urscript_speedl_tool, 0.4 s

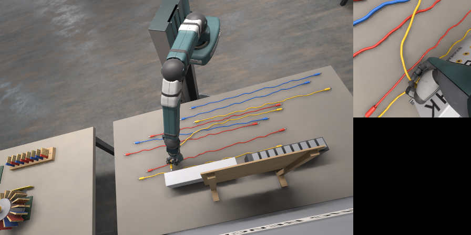R -254 1149 257, -64 66 -40, 70 71 4, 0, tips 18 40 107, 19 56 107, 7 45 62. Base. Camera 2004, -17 89 43, 98 18 0

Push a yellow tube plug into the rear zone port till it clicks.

speedl(in_tool([-0.009, -0.005, -0.002, -0.15, 0.13, -0.20]), a=5)
rq_move(255)
set_thumb([0.000, 0.000, 0.000])
set_index([0.000, 0.000, 0.000])
set_middle([0.000, 0.000, 0.000])
set_base([0.000, 0.000, 0.000])
